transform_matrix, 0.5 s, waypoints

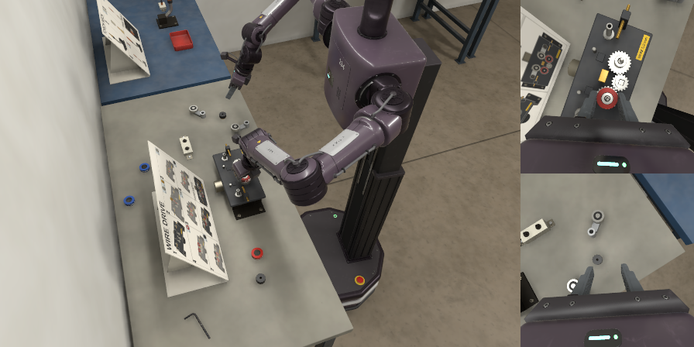R 408 -416 121, 41 -15 -90, -35 -94 0, 50. L 425 13 93, 14 -33 -93, -93 -38 0, 38. Base. Camera 551 924 1224, -12 -62 -77, -98 20 0
right matrix: 0.844 -0.346 0.409 0.408 -0.310 -0.938 -0.154 -0.416 0.437 0.004 -0.899 0.121; gripper: 0.050
left matrix: 0.351 -0.926 0.139 0.425 -0.864 -0.377 -0.334 0.013 0.362 -0.003 -0.932 0.093; gripper: 0.038
base: 0.000 0.000 0.000

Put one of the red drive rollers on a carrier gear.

right matrix: 0.845 -0.346 0.408 0.408 -0.310 -0.938 -0.154 -0.416 0.436 0.004 -0.900 0.120
left matrix: 0.350 -0.926 0.138 0.424 -0.865 -0.376 -0.333 0.014 0.360 -0.003 -0.933 0.093; gripper: 0.053
